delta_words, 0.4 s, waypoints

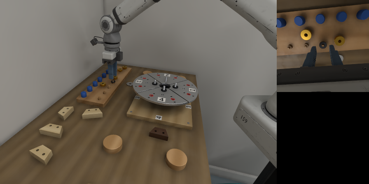R -103 324 698, 1 100 0, 24 0 97, 32. Base. Camera 388, 3 51 86, 100 -6 0

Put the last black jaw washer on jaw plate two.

R down 26 away 1 B500500500
